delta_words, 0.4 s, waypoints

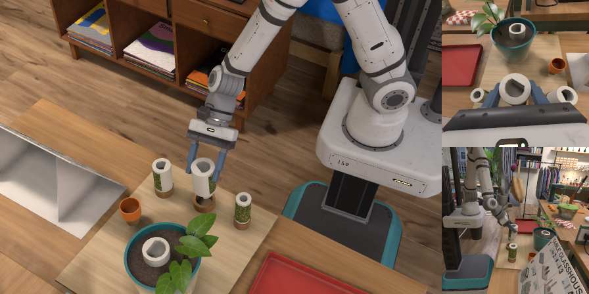R -35 969 777, -24 72 -65, -93 2 37, 57. Camera 1135, 1 75 66, 100 -1 0

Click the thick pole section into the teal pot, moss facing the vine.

R left 4 up 44 near 52 tipaway 6 cw 25 tipright 4 close 10
